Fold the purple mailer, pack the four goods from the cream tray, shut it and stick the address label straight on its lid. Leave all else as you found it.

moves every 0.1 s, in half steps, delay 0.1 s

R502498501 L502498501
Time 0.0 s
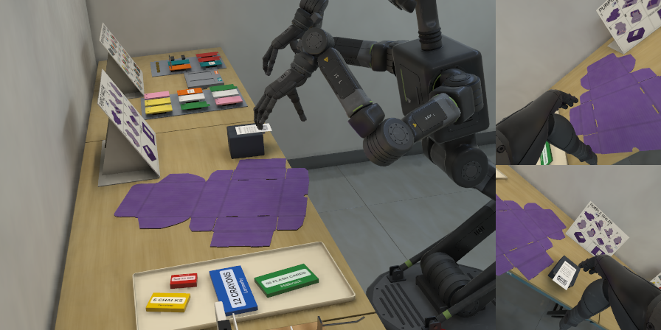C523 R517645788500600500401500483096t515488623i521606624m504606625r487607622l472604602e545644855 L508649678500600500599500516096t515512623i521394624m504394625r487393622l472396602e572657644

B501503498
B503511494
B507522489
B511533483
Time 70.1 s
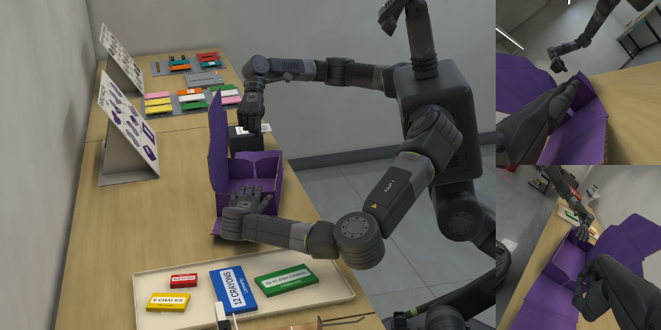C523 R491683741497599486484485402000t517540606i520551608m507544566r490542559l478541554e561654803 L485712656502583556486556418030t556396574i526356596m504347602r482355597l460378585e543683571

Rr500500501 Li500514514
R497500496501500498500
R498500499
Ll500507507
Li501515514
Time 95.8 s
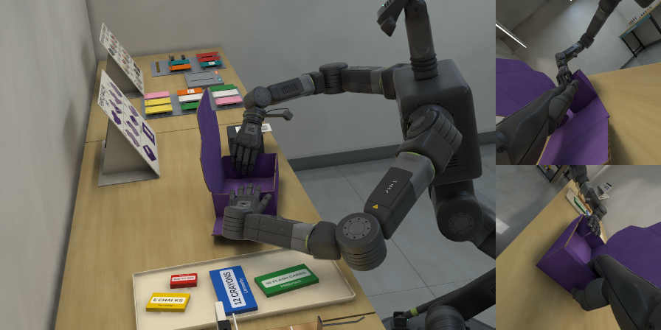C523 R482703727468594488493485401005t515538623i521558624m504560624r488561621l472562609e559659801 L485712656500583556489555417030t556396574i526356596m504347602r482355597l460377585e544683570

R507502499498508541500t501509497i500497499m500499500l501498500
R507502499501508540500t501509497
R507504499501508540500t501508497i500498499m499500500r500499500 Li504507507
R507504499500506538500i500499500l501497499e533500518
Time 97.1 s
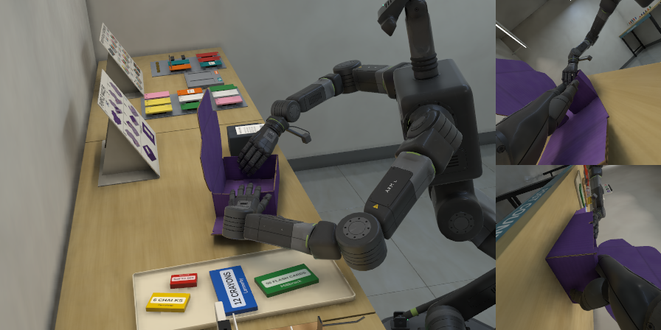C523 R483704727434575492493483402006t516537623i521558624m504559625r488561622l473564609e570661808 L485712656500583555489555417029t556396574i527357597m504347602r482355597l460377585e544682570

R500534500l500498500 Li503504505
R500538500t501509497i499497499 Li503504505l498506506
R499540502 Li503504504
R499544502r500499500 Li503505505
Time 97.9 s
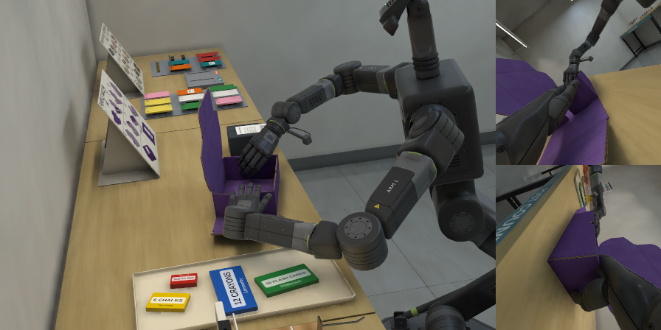C523 R483705727437577493491484402006t513537623i520557624m504559625r487561622l472563610e569661807 L485711656500582557490557419029t556396574i528357598m504347602r482355597l460382589e544683571

Rr500498499 Li501504503l499500500
Li500503502
Rt501507498 Li500503501l500499500
R502504501499498502500t500503499i500499500r500499500l500499500 Li500502500l500498499
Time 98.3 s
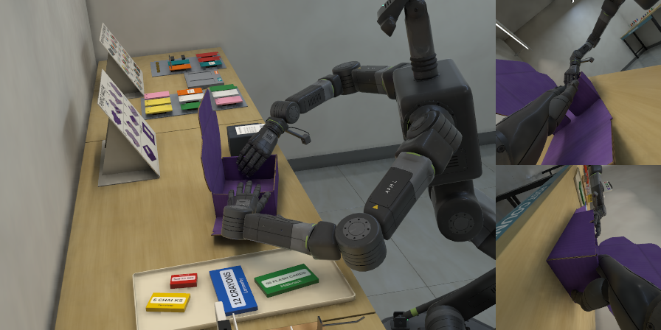C523 R482705727435576493491483402006t514536623i520557624m504559625r487561621l473564610e569661807 L484710656501582557489557418029t556396574i529359600m504347602r482355597l460381589e544683571

R505502503498496504500t500499500i500501500m500501500r500501500l500501500 Li499501500l501499499
R505500503t500499500m500502500r500502500l500502500 Li499498496
R505498503t500499500i500502500m500503500r500503500l500503500 Li499497497l501500500
R504494502t500498500i500503500m500503500r500503500l500503500 Li499497497l500501500
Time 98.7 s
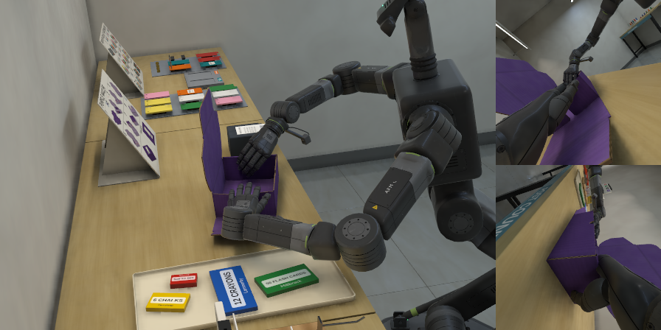C523 R483705727435575491493483402010t514534624i520558624m504560625r487562622l473565610e570661808 L484711656500583556489556418028t556396574i528360599m504347602r482355597l461378586e544683570

R504492502t500495500i500506500m500505500r500505500l500506500 Ll499501501
Rt501493500i500507500m500505500r500505500 Li499499500
R503496499i500506501m500504501
Rt501496501i501504501m500503501l499500499 Ll499501501
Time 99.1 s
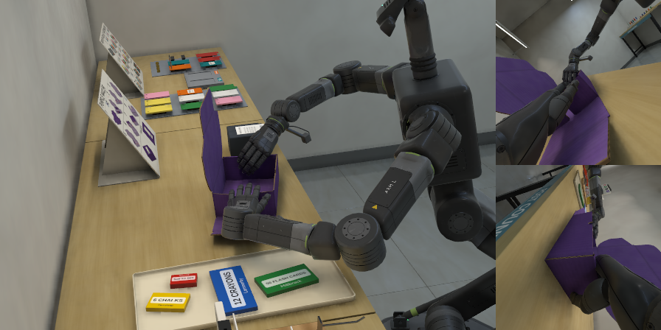C523 R483704727434575491493482402023t514528624i520565624m504566625r487568622l473571610e570661808 L484711656500583556489556418030t556396574i527356596m504347602r482355597l461377585e544683570

hold
Ri500501500
Ri500501500
hold
R504500502
R505500503
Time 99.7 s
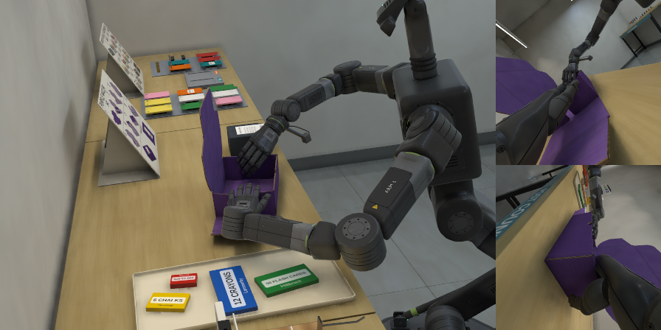C523 R483704727434575491493482402027t515526625i521568625m504568626r487569622l472570609e570661808 L484711656500583556489556418030t556396574i527356596m504347602r482355597l460377585e544682570

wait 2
Li500501501
hold
Rt500505500i500497500m500496500r500496500l500496500 L503494499
R500502500t500506500i500496500m500495500r500495500l500495500 L503472499
R498504499t500506500i500496500m500494500r500495500l500495500 L502450501496500498500
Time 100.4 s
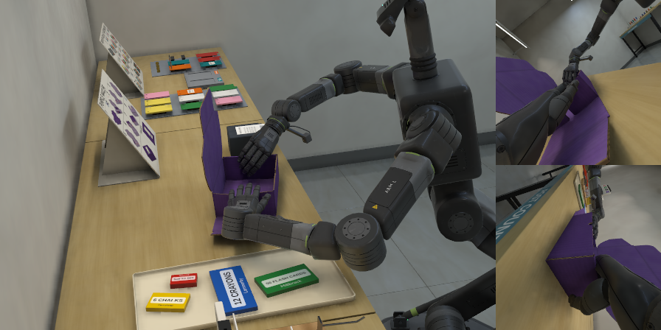C523 R483704727434575491493482402023t515528625i521566625m504566626r487567622l472568609e571661808 L484711656500583556490555417030t556396574i527357597m504347602r482355597l460378586e544682570

R498504499t500506500i500496500m500494500r500495500l500495500 L501434503487496498500l500499499
R500504500503500499500t500505500i500496500m500494500r500495500l500495500 L499434502479494499500
R499506502t500505500i500496500m500495500r500495500l500498500 L498434499471492500500e479440492
R497508501t500501499i500495500r500495500l501501500 L497436496468492498500i500499499e475436497
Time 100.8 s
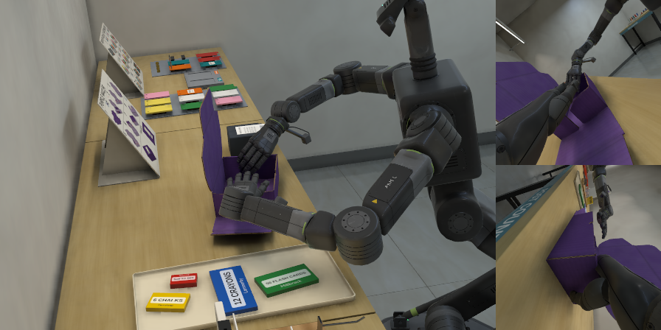C523 R483704727435575492493483402010t515534625i521561625m504559626r487560622l472563609e570661808 L484698656500589545493545411029t556396574i527357597m504347602r482355597l460377585e541673568

R497510501t500502499i500499500m500499499r500499500l501500500 L496438494466492497500
R497512501501502498500t501507498i500499500m500498499r500498499 L494442490468492498500
R498512504t502512497i500498499m500497499r500497499l499500500 L492446489471492500500
R498512504t502514496i500496498m500497499r501497499 L494454490474494499500
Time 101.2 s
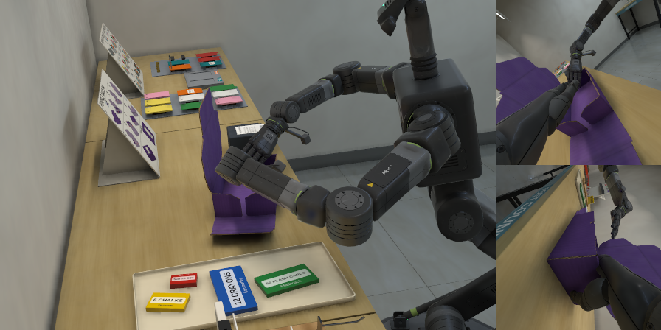C523 R482705727435576492493484402008t514535624i521559625m504558625r487560622l473563609e569661807 L483688653499597526498526403030t556396574i527356596m504347602r482355597l460377585e536662569

R497512501502500501500 L496468494483496499500
R497512501m500497498 L497478496489498499500
Rr500497499l501500500
Ri500499500
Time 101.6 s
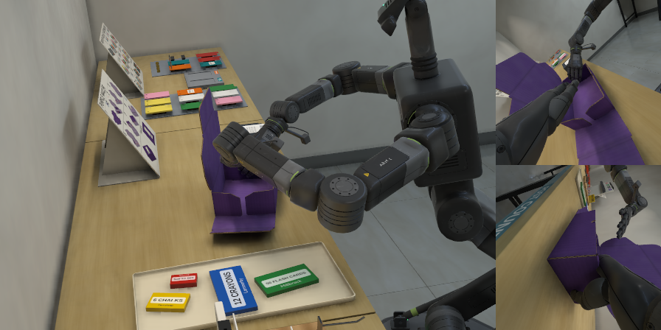C523 R482705727435576493492484402006t514536624i521556624m504558625r488560622l472564609e569661807 L482682652499599515501515401030t556396574i527356596m504347602r482355597l460377585e534658571

hold
Rt503511497
hold
Lt505503502i499503504m500501501
Lt521524515i498512512m500509508r500503504l501501501
Lt519554534i496524521m500524518r502513513l503504505
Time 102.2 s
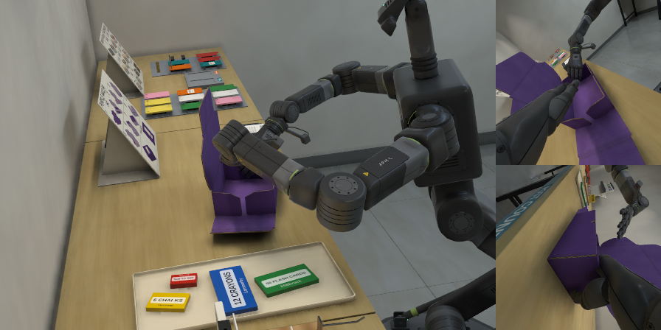C523 R482705727435576493492484402006t514536624i521557624m504558625r487559622l473564609e569661807 L482682652499599515501515401035t569408581i525363604m504352607r483357599l460378586e534658571

Lt492581546i495531522m499530518r503520517l507510511
Lt447591536i497523514m499533513r504525517l509513513
Rm500497499 Lt446566518i498516508m500525507r503525512l509514512
Lt463537501r502518507l505509507
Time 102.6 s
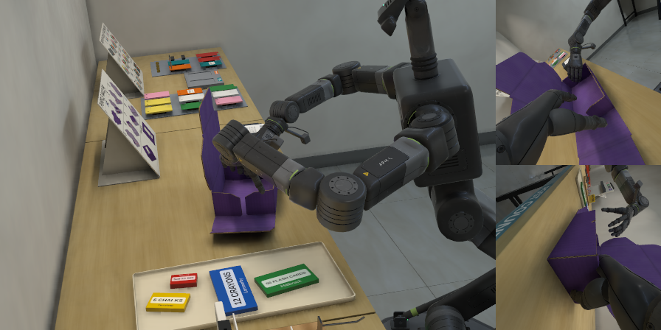C523 R482705727435576493492484402006t514536624i521557624m504558625r487559622l473564609e569661807 L482682652499599515501515401093t533498626i521392623m504388624r486383618l470390598e534658571

Lt487515497l502505504
Lt491501499i500501500m500503500r501505501l501502501
L499504493t494492500i500507501m500507500r500508501l501505503
L497512479498502499500t496486501i500512501m500512500r500512500l501508504
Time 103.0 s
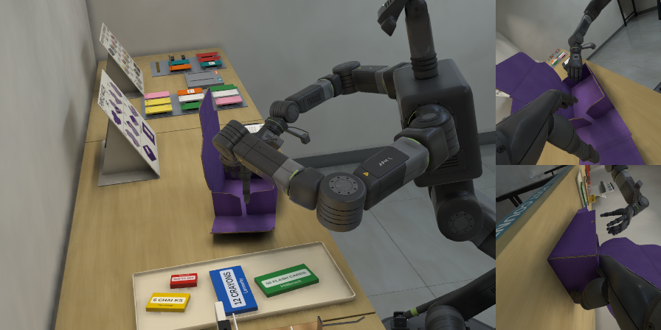C523 R482705727435576493492484402006t514536624i521557624m504558625r487560622l473564609e569661807 L482682651499599515501515401096t517507624i521396625m504395625r488395621l472397603e534659570

L496518471498504499500t498486500i500515501m500513500r500513500
Ri499498499 L498520472t499487500i500513500m500512500r500512500l501507503
L497522479500504500500t500488500i500512500m500512500r500513500l500506503
L498522486498504499500t500494500i500512500m500512500r500512500l500510503
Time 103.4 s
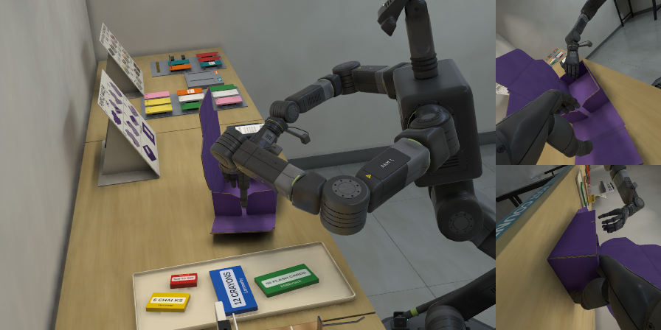C523 R482705727435576493492485402006t514536624i520557624m504558625r487560622l473564609e569661807 L481687645500599514498514401059t515489624i521416625m504414625r488414621l472407608e536660569

L498524490498506499500t500495500i500505500m500511500r500506500l500510502
L500526496t500496500i500505500m500505500r500505500
Rr500496498 L499528502i500502500m500503500l500504500e500502500
L501530507t500495500i500505500r500503500l500504500e500504500
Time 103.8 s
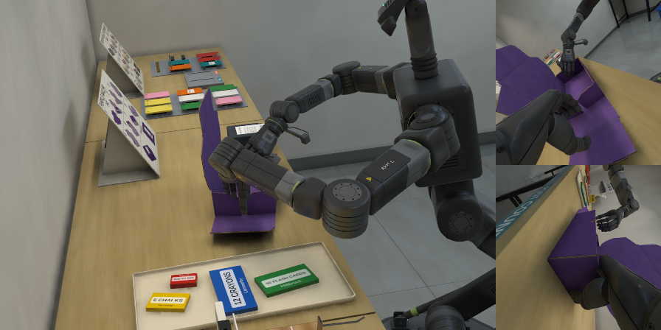C523 R482705727435576493492485402006t514536624i520557624m504558625r487559622l473564609e569661807 L481693645501599514496514401048t515485624i521422625m504421625r488421621l472417609e536662569

L501526512t500501500i500501500r500501500l500501500
Rr501497499 L502520514t500501500l500502500
L501510516t500501500
L500506518i500499500
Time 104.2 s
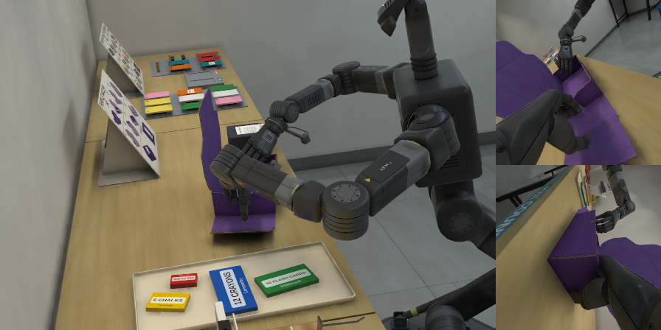C523 R482705727435576493492485402006t514536624i520557624m504558625r487560622l473564609e569661807 L481696648501599514496514401047t515485624i521423625m504422625r488421621l472420609e536663570

L500502522
L501500525
L502498519
L502498510
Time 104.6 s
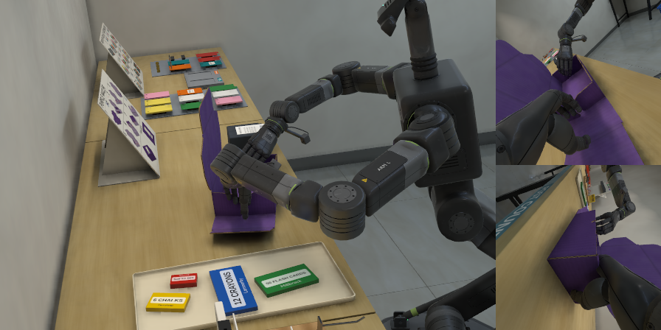C523 R482705727435576493492484402006t514536624i520557624m504558625r488560622l473564609e569661807 L481697651501599514496514401047t515484624i521422625m504422625r488421621l472420609e534664572

hold
hold
L500498509
L500498518
L500498522
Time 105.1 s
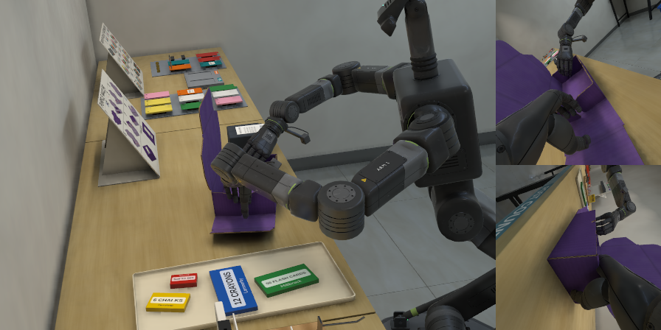C523 R482705727435576493492485402006t514536624i520557624m504558625r488560622l473564609e569661807 L481697653501599514496514401047t515484624i521422625m504422625r488421621l472420609e533664572

L502498523
L502498523r500501500
L503496517
L501492485504500500500
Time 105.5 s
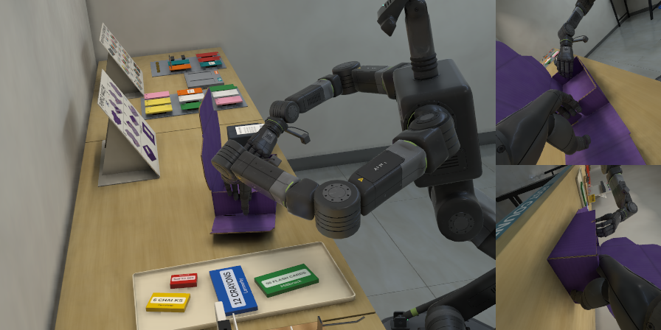C523 R482705727435576493492485402006t514536624i520557624m504558625r488560622l473564609e569661807 L482696657501599514496514401047t515484624i521422625m504422625r488422621l472420609e532664575

L503484453509496500500
L510476438513484500500
L520466445517472501500
L530464456517464501500e576482430
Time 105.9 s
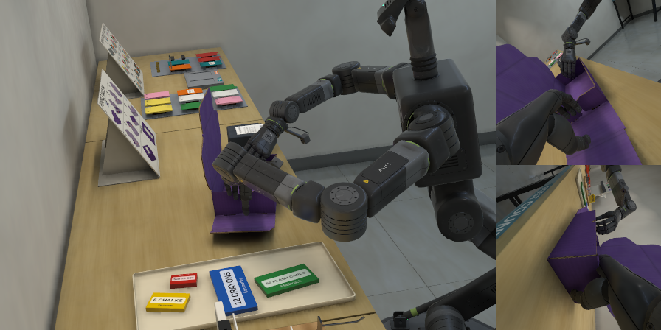C523 R482705727435576493492484402006t514536624i520557624m504558625r488560622l473564609e569661807 L483693649499598520503520402047t515484624i521422625m504422625r488422621l472420609e540664565

L533466463517462501500e580476434
L537480469516462503500
L540492472513462504500
L545502475512462503500
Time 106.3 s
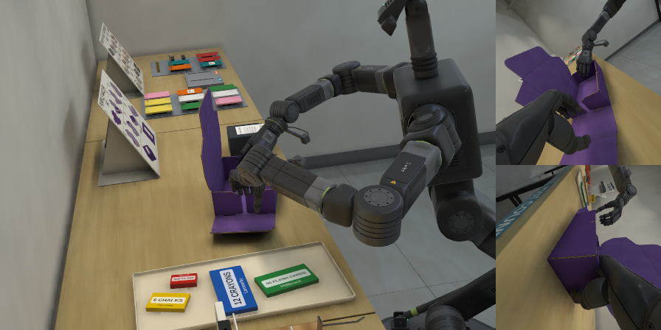C523 R482705727435576493492485402006t514536624i520557624m504558625r488560622l473564609e569661807 L490688641489595531530532410047t515484624i521422625m504422625r488422621l472420609e557659553

L546502478511460505500
L542504482513460506500
L534508485511462505500
Rm500497499 L518530486507470503500
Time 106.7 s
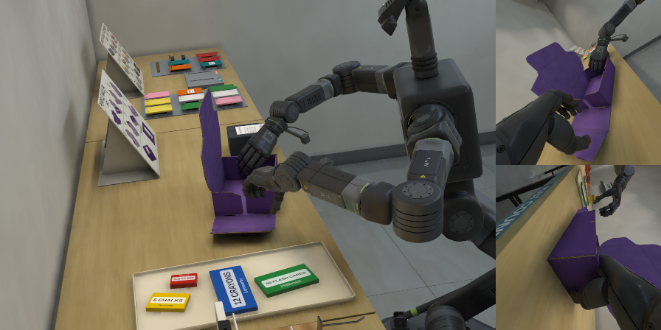C523 R482705727435576493492485402006t514536624i520557624m504558625r488560622l473564609e569661807 L497688638478592533549540423047t515484624i521422625m504422625r488422621l472420609e573652546

L504554487504476502500
L497562492503486499500
L495556497501492498500
L495546502
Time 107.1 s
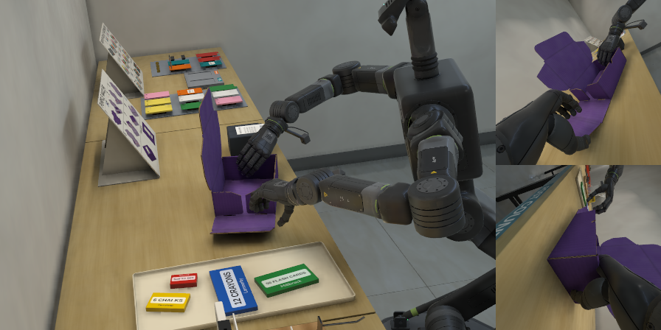C523 R482705727435576493492485402006t514536624i520557624m504558625r488560622l473564609e569661807 L498698635473590533559543432047t515484624i521422625m504422625r488422621l472420609e575653545

L495536502
L496520503
hold
hold
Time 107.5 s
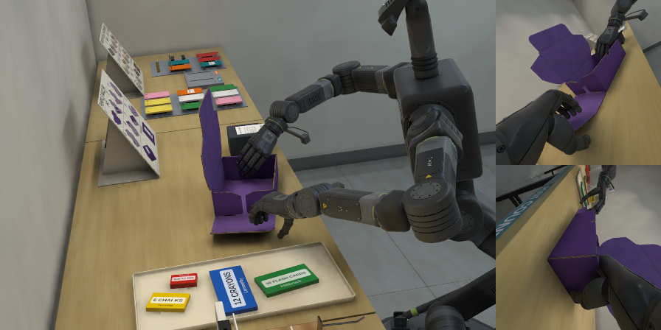C523 R482705727435576493492485402006t514536624i520557624m504558625r488560622l473564609e569661807 L498704636473591532560542432047t515484624i521422625m504422625r488422621l472420609e574654546

hold
hold
hold
L497500501
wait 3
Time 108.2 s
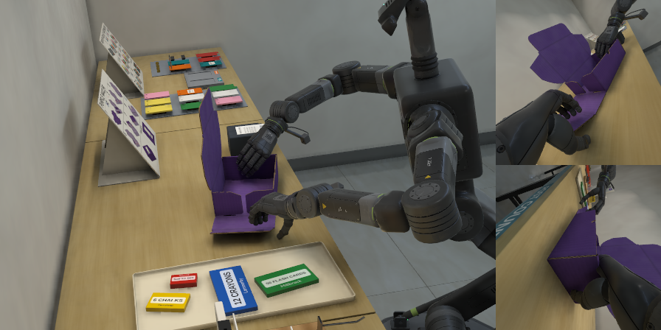C523 R482705727435576493492485402006t514536624i520557624m504558625r488560622l473564609e569661807 L497704636473591532560542432047t515484624i521422625m504422625r488422621l472420609e574655546

L484498506
L468500511
L459500516
L462496515
Ri501499500 L474480512499504502500
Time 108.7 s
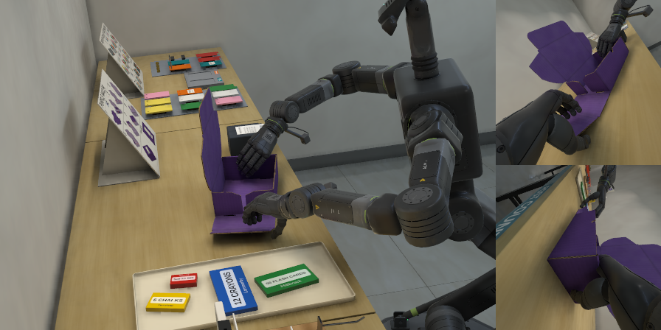C523 R482705727435576493492485402006t514536624i520557624m504558625r488560622l473564609e569661807 L492704638473591532560542432047t515484624i521422625m504422625r488422621l472420609e568659548

L488460512499512502500
L494440517500520500500
L495430524500526500500
L495428538500532500500t500498500e459498516
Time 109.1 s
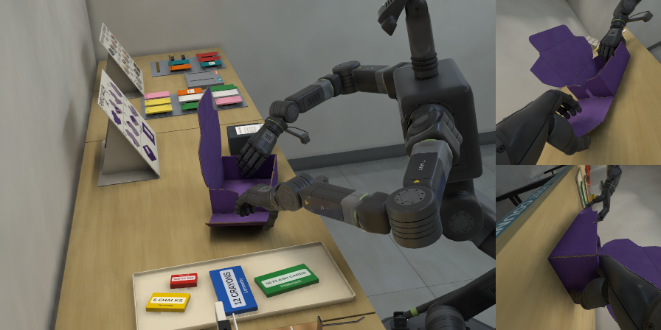C523 R482705728435576493492485402006t514537624i521557624m504558625r488559622l473564609e569661807 L489696640476591534553542427048t515485624i521422625m504422625r488422621l472420609e564658549

Rr500498499 L496432547500538500500
L495440557500540500500
Ri499498499 L494450564500542500500t500497500
L494466577500540500500t500495500
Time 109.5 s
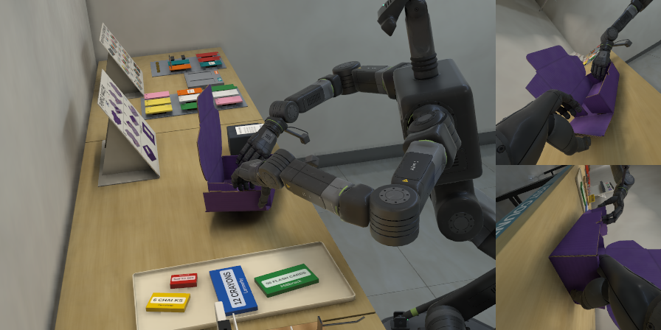C523 R482705728435576493492484402006t515537624i521557624m504558625r487558621l473564609e569661807 L488682651486591539530542414050t515487625i521422625m504422625r488422621l472420609e552660556

L493482590501538498500
L494498597501532498500t501494500
L496506587500526500500e437514563
R502512501 L500482529502512501500
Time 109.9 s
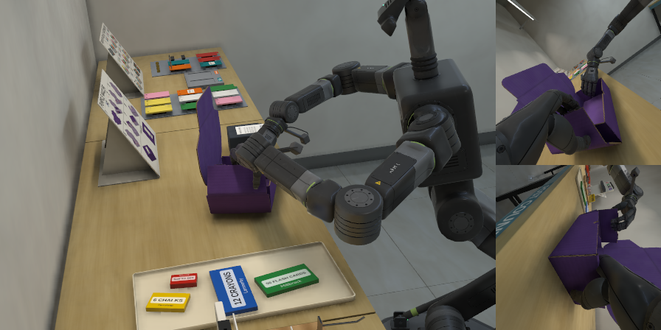C523 R482705727435576494492485402006t514536624i521557624m504557625r487559621l473564609e569661807 L488680667495591542511542410047t516484625i521422625m504422625r488422621l472420609e537664569

Rm500498500 L499450460504500502500
L500448407506494501500t498497499
L502466388506492501500t499499499
Rm500497499 L503490382504490500500
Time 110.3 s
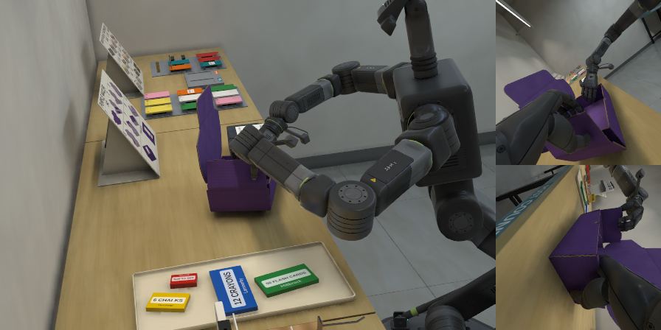C523 R482705728435576493492484402006t515537624i520557624m504558626r487559621l473564609e569661807 L487672656495590544510545411044t515481624i521422625m504422625r488422621l472420609e544661562

L504502380503488499500t500503500e582484439
L508518386503486499500
Rr500499500 L509530393502484501500
L512546415502484501500
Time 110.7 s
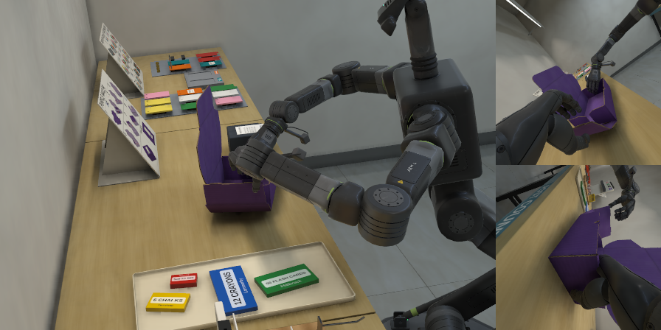C523 R482705728435576493492485402006t514537624i520557624m504558626r487559621l473564609e569661807 L488675633490588546519547414046t515483624i521422625m504422625r488422621l472420609e560658551

L512556437502484501500
Rr500498499 L509550462503488499500
L506532478502492501500
L502514492
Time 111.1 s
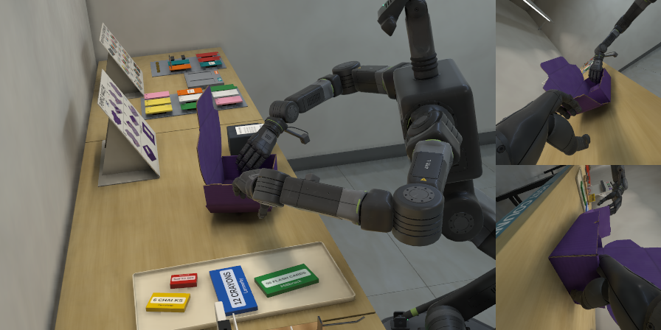C523 R482705728435576494492485402006t514537624i520557624m504558626r487559621l473564609e569661807 L490684624486588546526548416046t515484624i521422625m504422625r488422621l472420609e570656547

L503504499
Rr500499500
Rm501497498
hold
Rt503510497r500498499
Rm500497499
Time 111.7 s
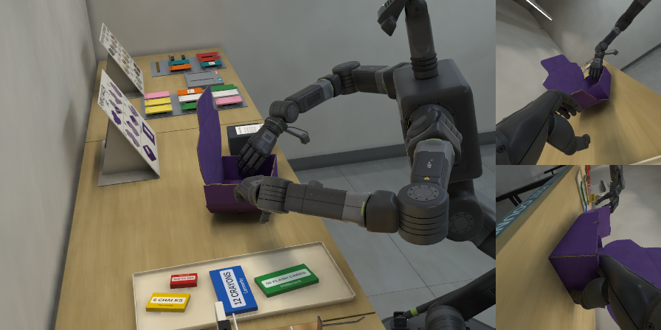C523 R482705728435576493492485402006t514537624i520557624m504558626r487559621l473564609e569661807 L490685623485588546526548417046t515484624i521422625m504422625r488422621l472420609e570656547

hold
L501498503
hold
Rr501499500
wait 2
L473530505502506501500
Rr500498499 L447556514503514499500
L446554543504522500500e419556544
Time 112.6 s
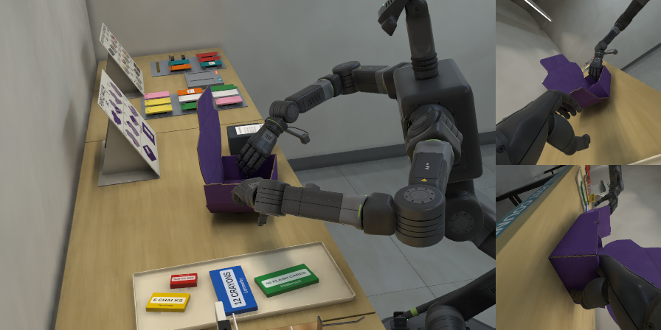C523 R482705728435576493492485402006t514537624i520557624m504558626r488559621l473564609e569661807 L486691624487587548523549416047t515484624i521422625m504422625r488422621l472420609e564661550

L464524571504526500500
Rr500499500 L474494587505528503500
L472478591506530501500
L468468591508532502500
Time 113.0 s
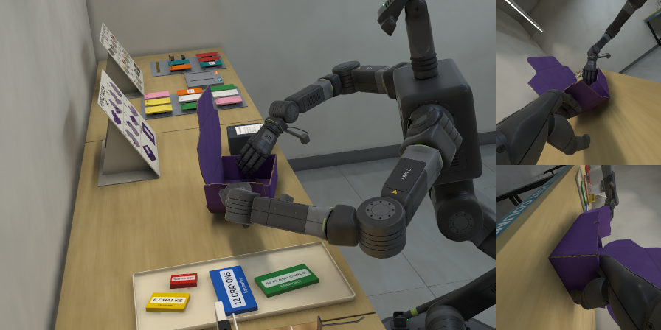C523 R482705728435576493492485402006t514537624i520557624m504558626r487559622l473564609e569661807 L479692639497585553506553415046t515484624i521422625m504422625r488422621l472420609e548669561

L468468591509532500500
Rr500498499 L476480579504524500500e432502569
L485492568499514502500
L490502557495506502500
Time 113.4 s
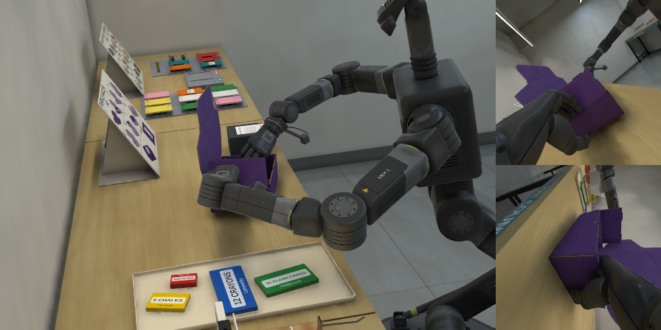C523 R482705728435576493492484402006t514537624i520557624m504558626r487559621l473564609e569661807 L474688656506583555492556417046t515484624i521423625m504422625r488422621l472420609e534670575

Rr500499500 L493506552495502502500
L491512547493500501500
L494518550493500501500i500495501
Rt503513496 L497522554493500501500i500490501m499494502
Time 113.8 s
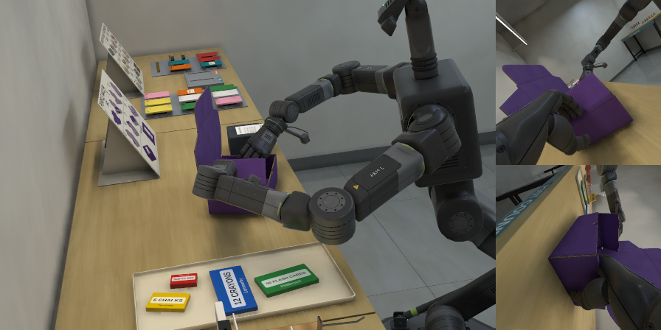C523 R482705728435576494491485402007t514533625i520556624m504555625r487558621l473564609e569661807 L472690663506585552491552415037t515484624i521434623m504429623r488423621l472420609e529671581

Rt502515495 L500520551493500501500i501484502m499491503r500498500
Rr500499500 L503516539i501478503m499489504r500499500
Li501476504m500497501
Rt503513496m500498499 Li500495500m500501500
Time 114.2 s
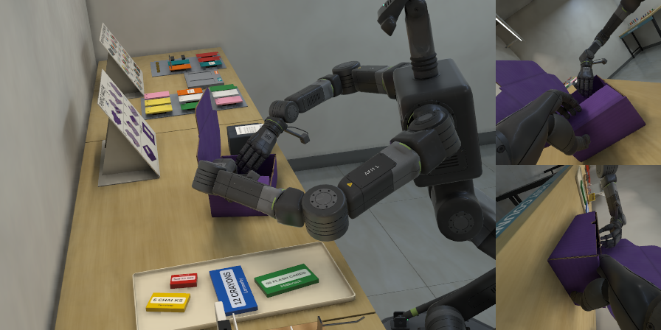C523 R482705728436576494491485402006t513534624i520555624m504556625r487558622l473564609e569661807 L472692671506587549490550414051t515484624i522416625m504419626r488422621l472420609e527671585

Rr501498499 L502500496i499505500
Li499508500m500503500
Lm501504499
Rr500499500
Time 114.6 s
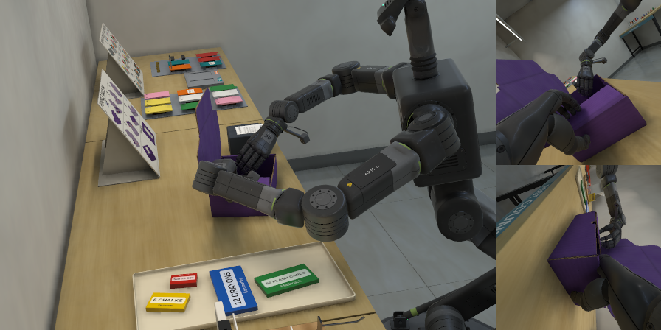C523 R482705728436576494491485402006t513534624i520555624m504556625r488558621l473564609e569661807 L472692670505587549490550414048t515484624i521422626m504420626r488422621l472420609e527671585

Lm501505499
Rm500497499
Rr500498499 L502502501496498500500t500497501m500501500r500503500l500502500
L503506504484496501500t500496500m500499500r500505500l500504500
